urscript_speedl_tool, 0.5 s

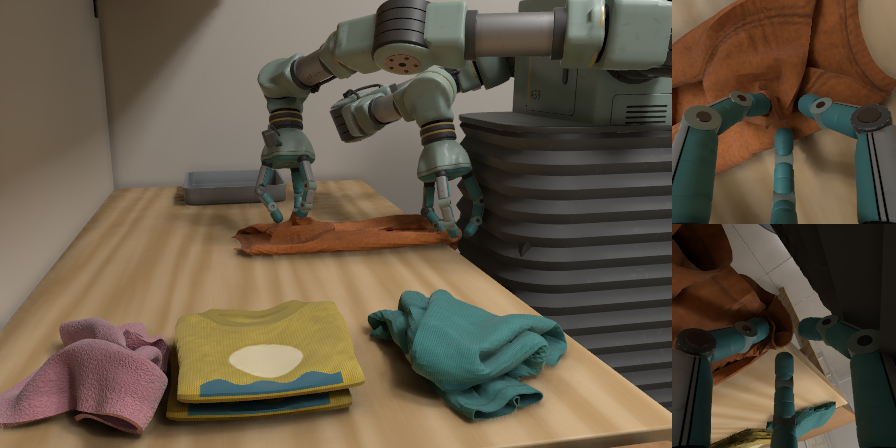R 198 265 1013, 15 92 -35, 62 -37 -70, 29, tips 0 -23 146, 20 11 147, -20 12 147. L -78 248 1059, 7 93 -37, -97 -4 -26, 29, tips 0 23 146, 19 -11 147, -20 -11 147. Base. Camera 289, 0 24 97, 100 0 0

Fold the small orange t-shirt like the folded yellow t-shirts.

speedl(in_tool([-0.003, 0.008, -0.043, 0.07, 0.05, -0.01]), a=5) # right
rq_move(195) # right
set_thumb([0.000, 0.004, -0.002]) # right
set_index([0.001, 0.002, 0.000]) # right
set_middle([-0.003, 0.002, 0.000]) # right
speedl(in_tool([0.002, 0.000, -0.044, 0.02, -0.10, 0.00]), a=5) # left
rq_move(196) # left
set_thumb([0.000, 0.004, 0.000]) # left
set_index([0.004, -0.002, 0.000]) # left
set_middle([-0.002, -0.002, 0.000]) # left
set_base([0.000, 0.000, 0.000])
